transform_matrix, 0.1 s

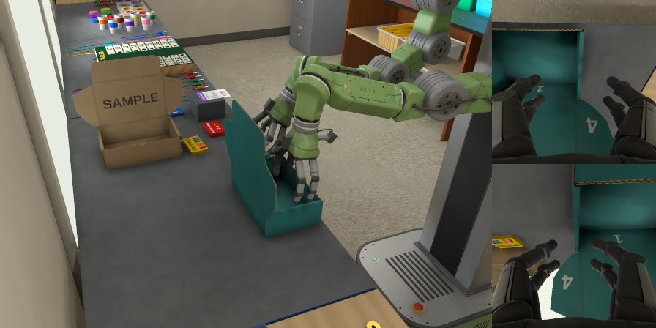R 663 -136 884, 57 0 -82, 0 100 -1, 52, tips 18 -32 147, 18 36 147, -18 35 146, -18 -32 146. L 664 97 903, 14 -1 -99, 0 100 -1, 100, tips 18 58 146, 18 -59 146, -18 -58 146, -18 59 147. Base. Camera 1080 884 1534, -29 -79 -55, -94 35 0
right matrix: -0.820 -0.004 0.573 0.663 -0.007 1.000 -0.003 -0.136 -0.573 -0.006 -0.820 0.884; gripper: 0.052; thumb: 0.018 -0.032 0.147; index: 0.018 0.036 0.147; middle: -0.018 0.035 0.146; ring: -0.018 -0.032 0.146
left matrix: -0.991 -0.001 0.136 0.664 -0.002 1.000 -0.006 0.097 -0.136 -0.006 -0.991 0.903; gripper: 0.100; thumb: 0.018 0.058 0.146; index: 0.018 -0.059 0.146; middle: -0.018 -0.058 0.146; ring: -0.018 0.059 0.147
base: 0.000 0.000 0.000

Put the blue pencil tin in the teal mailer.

right matrix: -0.820 -0.004 0.573 0.663 -0.006 1.000 -0.003 -0.137 -0.573 -0.006 -0.820 0.884; gripper: 0.050; thumb: 0.018 -0.032 0.146; index: 0.018 0.034 0.146; middle: -0.018 0.033 0.146
left matrix: -0.991 -0.001 0.135 0.664 -0.002 1.000 -0.006 0.097 -0.135 -0.006 -0.991 0.903; index: 0.018 -0.059 0.147
